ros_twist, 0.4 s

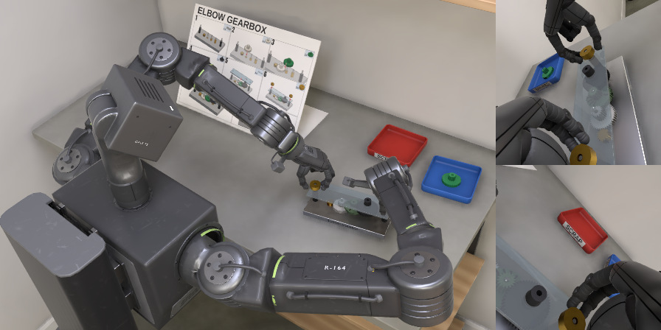R 515 -257 919, -2 0 -100, 97 26 -2, 26, tips 13 20 104, 21 59 105, 5 59 105, -8 33 53, -18 33 47. L 470 -89 920, -1 2 -100, -70 72 2, 28, tips 12 -19 104, 20 -59 105, 5 -60 105, -8 -33 54, -18 -33 48. Base. Camera -303 -671 1909, 51 52 -69, 66 -75 -8

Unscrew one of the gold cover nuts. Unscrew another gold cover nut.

right_twist: {linear: {x: 0.002, y: 0.000, z: 0.000}, angular: {x: 0.00, y: 0.01, z: -1.82}}
right_gripper: {position: 0.027}
right_thumb: {thumb_x: -0.001, thumb_y: 0.002, thumb_z: 0.001}
right_index: {index_x: -0.002, index_y: -0.002, index_z: 0.001}
right_middle: {middle_x: 0.001, middle_y: -0.002, middle_z: 0.001}
right_ring: {ring_x: 0.000, ring_y: 0.000, ring_z: 0.006}
right_little: {little_x: 0.001, little_y: 0.000, little_z: 0.005}
left_twist: {linear: {x: 0.002, y: -0.001, z: 0.000}, angular: {x: 0.00, y: 0.00, z: -1.81}}
left_gripper: {position: 0.026}
left_thumb: {thumb_x: 0.000, thumb_y: -0.004, thumb_z: 0.000}
left_index: {index_x: 0.000, index_y: 0.006, index_z: 0.000}
left_middle: {middle_x: 0.000, middle_y: 0.004, middle_z: 0.000}
left_ring: {ring_x: 0.000, ring_y: -0.002, ring_z: 0.004}
left_little: {little_x: 0.001, little_y: 0.000, little_z: 0.004}
cmd_vel: {linear: {x: 0.000, y: 0.000}, angular: {z: 0.000}}
